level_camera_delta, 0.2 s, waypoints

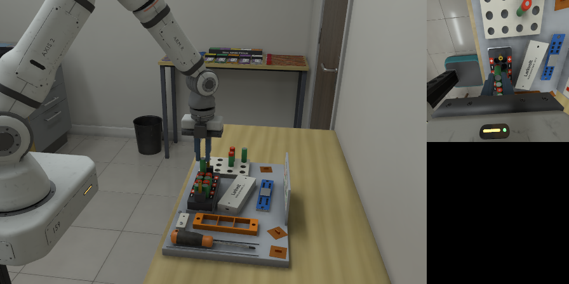R -28 503 977, 0 100 0, 99 0 -14, 17. Base. Camera 1440, 0 42 91, 100 0 0

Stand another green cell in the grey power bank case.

R499501500500500500496
